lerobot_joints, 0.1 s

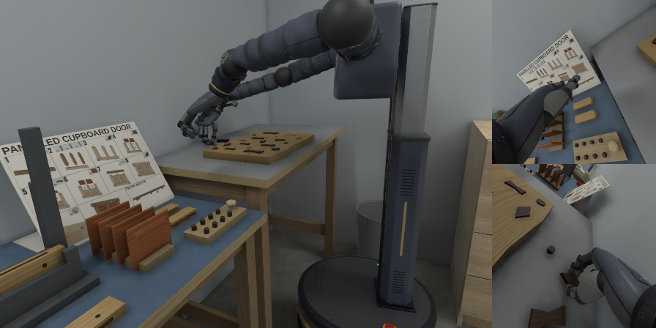R joints 71 19 -84 40 115 -53 -64, 687 -113 857, 2 5 -100, 37 93 5, 20, tips 15 28 124, 24 63 125, 6 63 125, -10 40 62, -21 40 55. L joints 52 88 -63 122 58 -52 44, 467 385 973, 0 0 -100, -100 0 0, 0, tips 64 -96 80, 23 -81 105, 5 -84 111, -13 -78 106, -32 -69 91. Torso joints 726. Base. Camera 92 1173 1133, 30 -91 -27, -95 -30 -5
{"right_j1.pos": 71.0, "right_j2.pos": 19.2, "right_j3.pos": -84.1, "right_j4.pos": 39.8, "right_j5.pos": 115.3, "right_j6.pos": -52.5, "right_j7.pos": -64.0, "right_grip.pos": 21, "right_thumb_x.pos": 15.3, "right_thumb_y.pos": 28.3, "right_thumb_z.pos": 123.8, "right_index_x.pos": 23.6, "right_index_y.pos": 63.4, "right_index_z.pos": 124.9, "right_middle_x.pos": 6.4, "right_middle_y.pos": 63.2, "right_middle_z.pos": 124.6, "right_ring_x.pos": -9.8, "right_ring_y.pos": 40.1, "right_ring_z.pos": 61.7, "right_little_x.pos": -20.8, "right_little_y.pos": 39.8, "right_little_z.pos": 55.4, "left_j1.pos": 52.4, "left_j2.pos": 88.4, "left_j3.pos": -63.3, "left_j4.pos": 122.2, "left_j5.pos": 57.9, "left_j6.pos": -52.2, "left_j7.pos": 44.4, "left_grip.pos": 0, "left_thumb_x.pos": 64.2, "left_thumb_y.pos": -96.0, "left_thumb_z.pos": 79.7, "left_index_x.pos": 23.2, "left_index_y.pos": -80.6, "left_index_z.pos": 104.8, "left_middle_x.pos": 4.5, "left_middle_y.pos": -84.2, "left_middle_z.pos": 110.8, "left_ring_x.pos": -13.4, "left_ring_y.pos": -78.0, "left_ring_z.pos": 105.9, "left_little_x.pos": -31.5, "left_little_y.pos": -68.6, "left_little_z.pos": 91.1, "t1.pos": 725.8, "forward.pos": 0.0, "left.pos": 0.0, "turn_left.pos": 0.0}

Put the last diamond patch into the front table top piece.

{"right_j1.pos": 71.2, "right_j2.pos": 19.3, "right_j3.pos": -84.1, "right_j4.pos": 40.1, "right_j5.pos": 115.2, "right_j6.pos": -52.5, "right_j7.pos": -63.7, "right_grip.pos": 5, "right_thumb_x.pos": 16.1, "right_thumb_y.pos": 39.1, "right_thumb_z.pos": 121.2, "right_index_x.pos": 23.0, "right_index_y.pos": 58.9, "right_index_z.pos": 123.6, "right_middle_x.pos": 6.2, "right_middle_y.pos": 58.9, "right_middle_z.pos": 122.8, "right_ring_x.pos": -9.8, "right_ring_y.pos": 40.1, "right_ring_z.pos": 58.7, "right_little_x.pos": -20.0, "right_little_y.pos": 40.0, "right_little_z.pos": 54.2, "left_j1.pos": 52.4, "left_j2.pos": 88.4, "left_j3.pos": -63.3, "left_j4.pos": 122.2, "left_j5.pos": 57.9, "left_j6.pos": -52.2, "left_j7.pos": 44.4, "left_grip.pos": 0, "left_thumb_x.pos": 63.6, "left_thumb_y.pos": -96.5, "left_thumb_z.pos": 79.2, "left_index_x.pos": 23.3, "left_index_y.pos": -80.5, "left_index_z.pos": 104.8, "left_middle_x.pos": 4.5, "left_middle_y.pos": -84.2, "left_middle_z.pos": 110.8, "left_ring_x.pos": -13.4, "left_ring_y.pos": -77.9, "left_ring_z.pos": 105.9, "left_little_x.pos": -31.6, "left_little_y.pos": -69.2, "left_little_z.pos": 91.7, "t1.pos": 725.8, "forward.pos": 0.0, "left.pos": 0.0, "turn_left.pos": 0.0}
